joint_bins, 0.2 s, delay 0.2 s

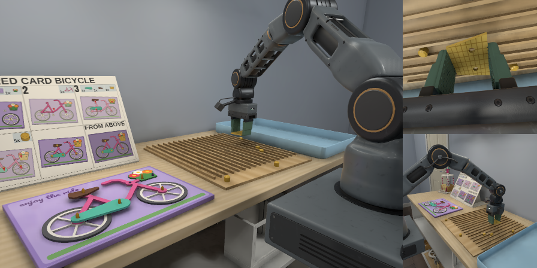R joints 20 45 80 0 55 -108, 571 -188 76, 1 0 -100, 100 -4 1, 45. Torso joints 465. Base. Camera -81 584 291, 73 -65 -23, -66 -75 2

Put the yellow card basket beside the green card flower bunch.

110 119 145 128 120 145 94 128 128 128 128
